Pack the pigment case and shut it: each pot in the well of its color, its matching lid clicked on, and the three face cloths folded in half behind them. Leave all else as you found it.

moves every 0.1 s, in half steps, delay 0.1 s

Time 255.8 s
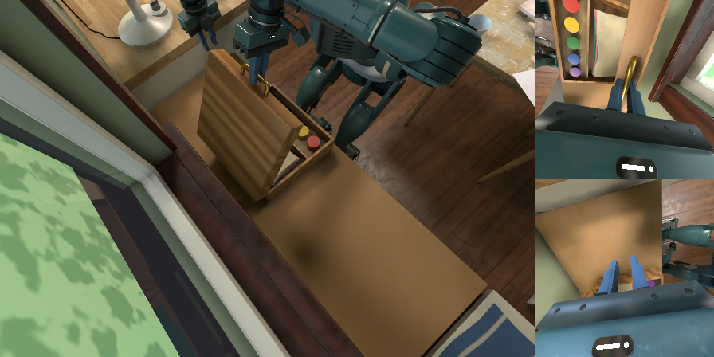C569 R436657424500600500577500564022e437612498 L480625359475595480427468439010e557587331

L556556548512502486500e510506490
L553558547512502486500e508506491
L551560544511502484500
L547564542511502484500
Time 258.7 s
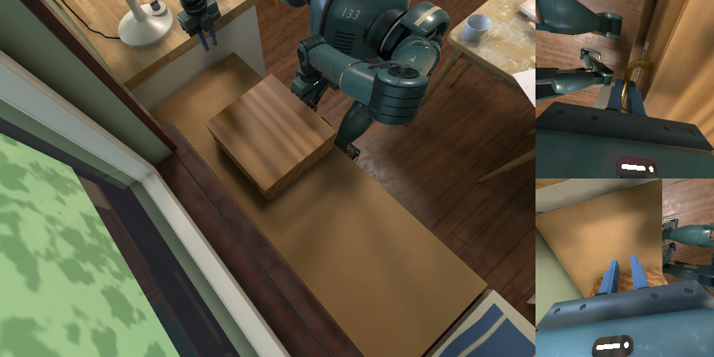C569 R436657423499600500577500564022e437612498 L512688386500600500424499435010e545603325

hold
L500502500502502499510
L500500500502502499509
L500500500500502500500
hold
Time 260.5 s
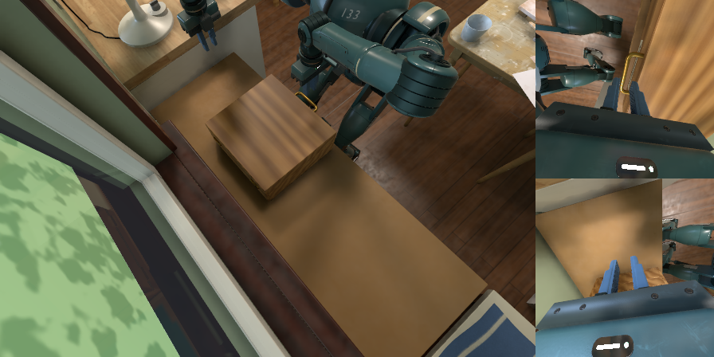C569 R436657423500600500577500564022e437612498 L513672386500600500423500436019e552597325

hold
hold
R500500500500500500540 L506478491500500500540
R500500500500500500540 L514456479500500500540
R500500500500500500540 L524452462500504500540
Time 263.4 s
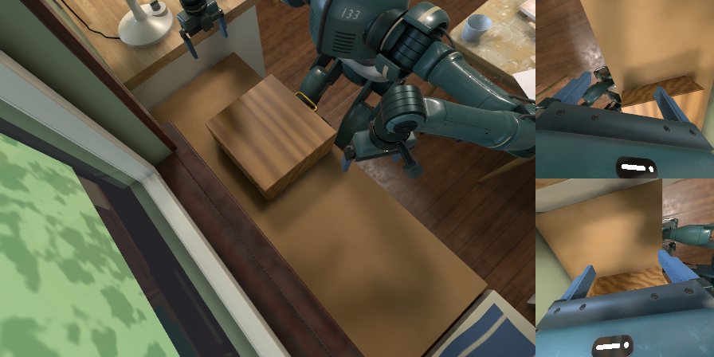C569 R436657423500600500577500564110e437612498 L543651314500600500401500483110e613626316

hold
hold
hold
hold
hold
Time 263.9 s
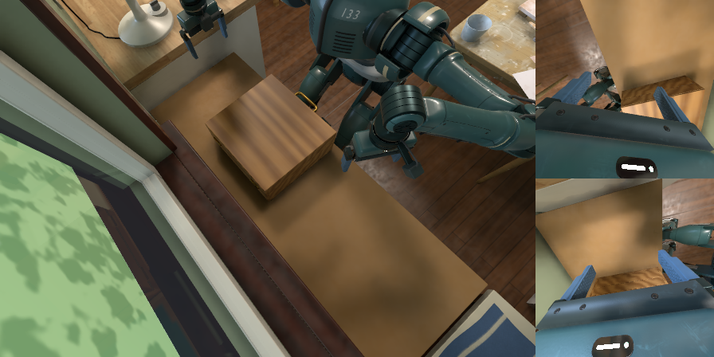C569 R436657423500600500577500564110e437612498 L543651314500600500401500483110e613626316

done
